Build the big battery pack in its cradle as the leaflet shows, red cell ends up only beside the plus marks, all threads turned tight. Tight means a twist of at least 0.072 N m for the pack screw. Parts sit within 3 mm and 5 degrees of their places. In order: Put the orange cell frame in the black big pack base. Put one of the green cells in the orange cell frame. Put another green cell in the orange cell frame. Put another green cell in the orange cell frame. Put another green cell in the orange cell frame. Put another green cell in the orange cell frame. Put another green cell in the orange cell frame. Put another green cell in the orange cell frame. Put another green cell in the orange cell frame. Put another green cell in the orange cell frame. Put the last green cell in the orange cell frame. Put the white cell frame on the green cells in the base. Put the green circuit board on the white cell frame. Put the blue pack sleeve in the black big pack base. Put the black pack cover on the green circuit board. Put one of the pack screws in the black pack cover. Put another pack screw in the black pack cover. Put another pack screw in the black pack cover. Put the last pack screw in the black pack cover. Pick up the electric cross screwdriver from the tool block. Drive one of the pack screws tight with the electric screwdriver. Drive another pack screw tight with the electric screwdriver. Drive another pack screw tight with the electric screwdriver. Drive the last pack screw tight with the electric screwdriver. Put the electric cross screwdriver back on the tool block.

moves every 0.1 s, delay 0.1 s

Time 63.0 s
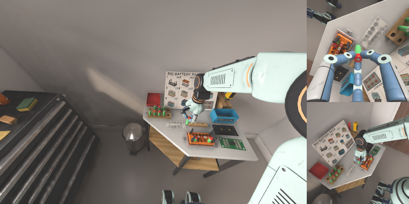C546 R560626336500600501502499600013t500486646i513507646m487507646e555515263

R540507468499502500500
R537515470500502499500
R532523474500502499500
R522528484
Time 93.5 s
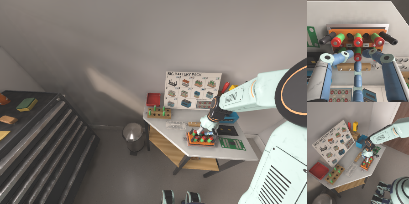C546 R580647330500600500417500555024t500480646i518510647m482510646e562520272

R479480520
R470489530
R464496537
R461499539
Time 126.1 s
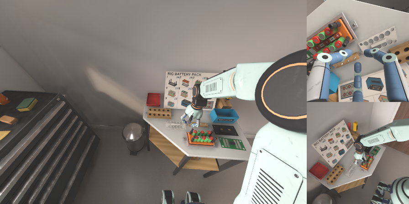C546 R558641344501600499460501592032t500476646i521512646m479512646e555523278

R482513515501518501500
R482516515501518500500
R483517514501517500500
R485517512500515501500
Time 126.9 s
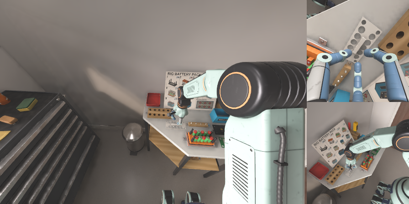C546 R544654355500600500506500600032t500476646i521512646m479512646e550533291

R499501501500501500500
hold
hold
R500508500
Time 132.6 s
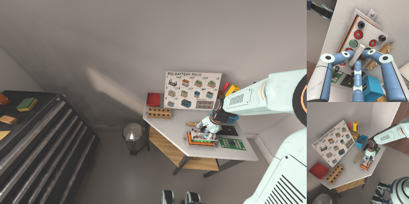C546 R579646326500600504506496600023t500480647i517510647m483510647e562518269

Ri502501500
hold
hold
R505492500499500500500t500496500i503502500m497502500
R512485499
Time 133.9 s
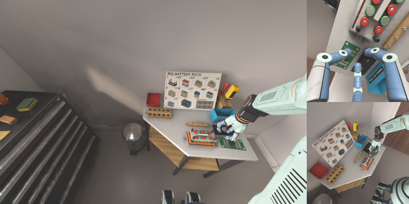C546 R613644323499600501511499599034t500475647i522513647m478512647e576523272

R535521497
R529520497
R522517498500501499500
R515512499
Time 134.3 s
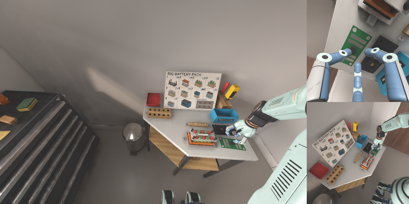C546 R628653321500600500513500599034t500475647i522513647m478512647e585529277

R508507499
hold
hold
hold
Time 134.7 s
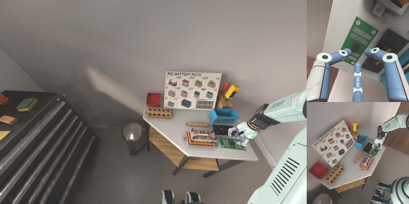C546 R631655321500600500513500599034t500475647i522513647m478512647e587530278

R500507498
R500514496
R499519497
R499521498
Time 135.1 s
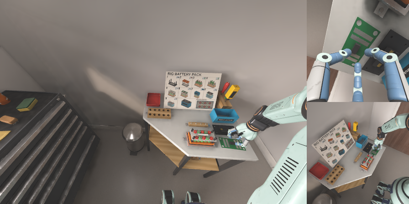C546 R631659320500600500513500599034t500475647i522513647m478512647e589533280

R500518499
R500512500
R500506500
hold
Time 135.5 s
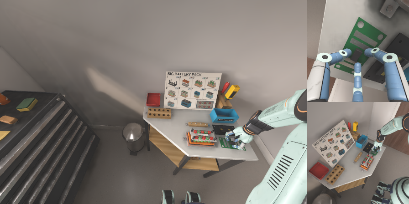C546 R631666320500600500513500599034t500475647i522513647m478512647e591535282

Rt500505500i496497500m504498500
hold
Rt500505500i495497500m504498500
Rt500505500i495498500m504498500
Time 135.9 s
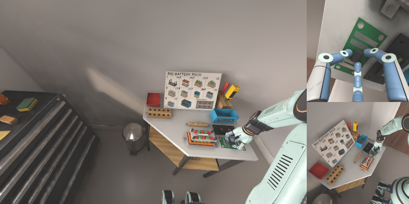C546 R631666320500600500513500599027t500479647i519511647m481511647e591535282

Rt500499500i498499500m505497500
Rt500502499i496498498m503498498
Rt500506497i493496496m506496496
Rt500508497i493495496
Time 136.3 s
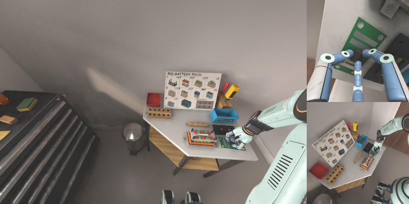C546 R631666320500600500513500599022t500480647i516510646m484510646e591535282

Rm505496498
Ri497495498m503496498
hold
Ri497494498m502495498
hold
R500499500
R499490500
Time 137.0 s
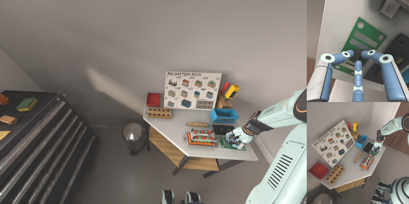C546 R631666320500600500513500599018t500481646i514509645m486509645e591535282

R498479500i498494498m501495499
R492468501i495496497m505497498
R485460502499499500500
R478458503
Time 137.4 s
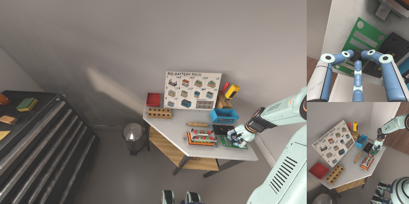C546 R628656320501600500513500599018t500481646i513509645m487509645e584528276

R471461504500499501500
R466465504500498501500i497496498m502496498
R463470504
R458480505500498500500
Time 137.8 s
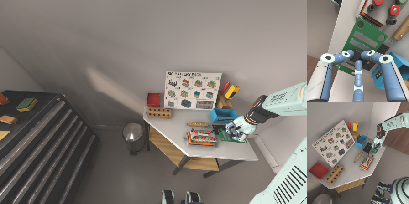C546 R615639322501600500511500599016t500481646i512509644m488509644e572519268

R454490506i498496499m501495499
R453500506500498501500
R454507506
R458510505500498501500i497496498m503497498
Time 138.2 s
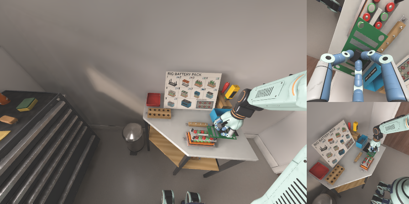C546 R595636324501600500508499600017t500481646i512509645m488509645e564516265

R464510505
R473509503500499501500
R482507502
R491504501
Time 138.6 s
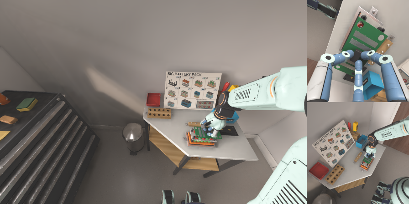C546 R581640326501600500506500600016t500481646i512509645m488509644e561517266

hold
hold
hold
R500501501498500500500
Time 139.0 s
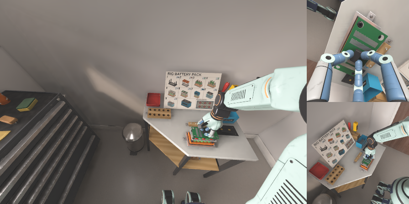C546 R579640326500600500506500600016t500481646i512509645m488509644e561517267

R500503501496500500500
R500505501494501501500
R501506501
R501506501
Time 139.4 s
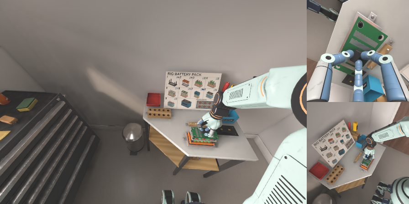C546 R579642327499600494507506600016t500481646i512509645m488509644e562519271

R500505500
R499505500
R500506500
R500505500m501496499
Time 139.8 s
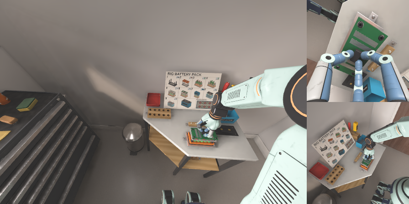C546 R579645327499600494507506600016t500481646i512509645m488509644e562520272

R500504500
R500503500t500503498i498498499m501498499
Rt500501500i500500501m501500500
Rt500498500i502501500m498501500
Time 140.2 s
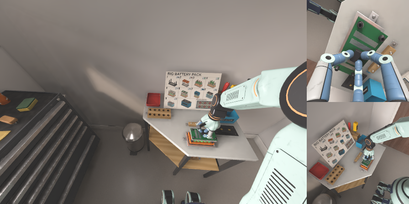C546 R579646327499600494507506600017t500480646i512509645m488509644e563520273

Rt500497500i503502500m497502500
hold
hold
Rt500499500i503501501m497501501
Ri504501501m496500502
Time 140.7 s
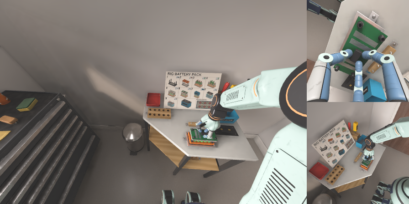C546 R579646327499600494507506600024t500477647i515511645m485511644e563520273

Ri504500501m496500502
Ri504500501m497500501
Rm497501501
R500500500499500500500m496501501
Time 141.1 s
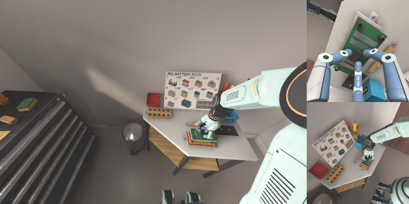C546 R579646327499600494507506600028t500477647i519511646m482511646e562520273

Ri501501501
Rm497501501
R500495500m497501501
R501485500
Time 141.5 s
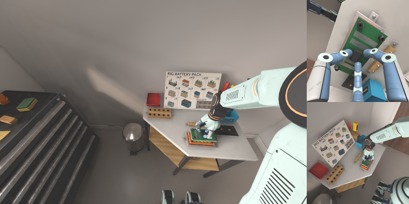C546 R579645327499600493507507600030t500477647i520512647m479512647e562520272

R506481504t500488500i511506500m490506500
R513483511501500500500t500476500i521512500m480512500
R520490518t500467500i529517500m472516500
R526497522t500464500i533519500m468519500
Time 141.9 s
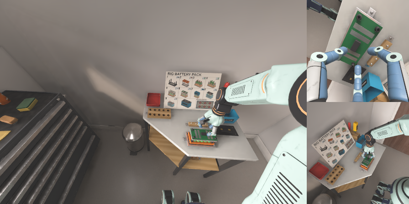C546 R585638331499600494507506600073t500454647i538522647m462522647e564519272

R528501523501499500500t500474499
R529503524t500486499
R528503524501500499500
R528503524501500499500
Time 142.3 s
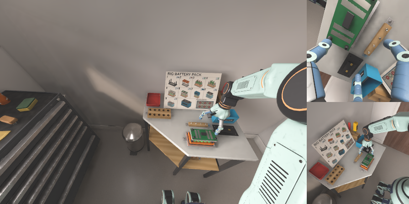C546 R597639341499600495506505600125t500429647i561535647m439535647e569525280

R528503523502500499500
R528503523t500501500
R528502523
R528502523501500500500
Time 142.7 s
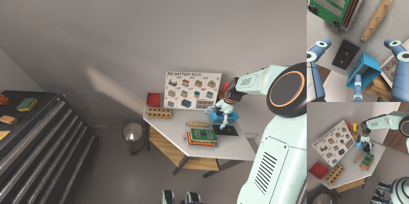C546 R610640352500600496507504600125t500429646i561536647m439536647e576533287

R528503524502500500500
R529503524
R528503523502499499500
R528503523
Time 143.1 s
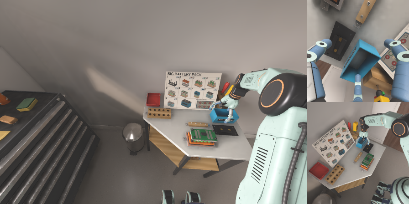C546 R622641362500600498506502600125t500429646i561536647m439536647e583543294

R526502522
R522502519501500500500
R518502515
R516502512
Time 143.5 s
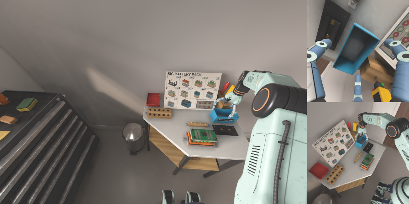C546 R633642370499600499506501600125t500429646i561536647m439536647e590555299

R511501509501500499500
hold
R500500501
hold
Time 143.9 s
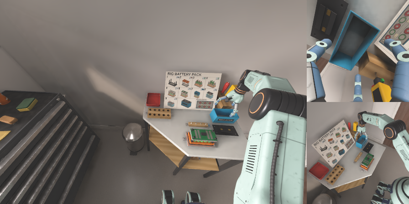C546 R635642373500600499506501600125t500429646i561536647m439536647e592558301

R500500500
R501503499
R501510497
R501516496
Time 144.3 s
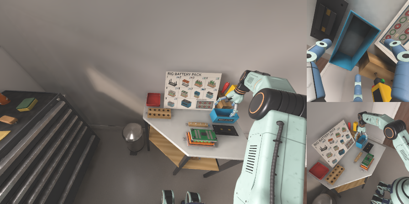C546 R636644372500600500506500600125t500429646i561536647m439536647e592558301

R501519497
R501519498
R500515499
R500508500
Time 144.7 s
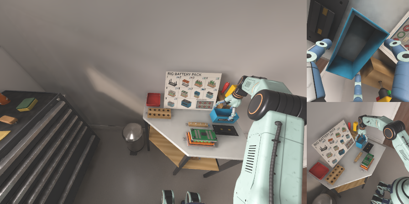C546 R636652371500600500506500600125t500429646i561536647m439536647e592560302

R500503500
hold
R500500500t500505500i497498499m503498499
hold
Ri496498500m503498500
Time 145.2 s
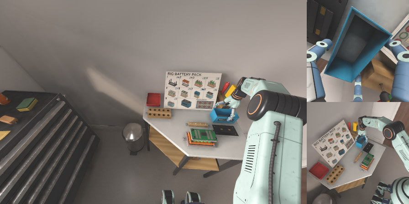C546 R636653371500600500506500600119t500433646i559534646m442534646e592561302

Rt500502500i495497500m504497500
Ri495497500m505497500
Rt500502500i496497500
Rt500503500i495497500m505497500
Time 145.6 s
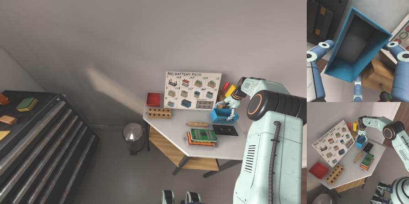C546 R636653371500600500506500600110t500435647i554531646m446531646e592561302

Rt500503500i495497500m505497500
Rt500503500i495497500m505497500
Rt500499500i499499500m505497500
Rm505497500
Rm505497500
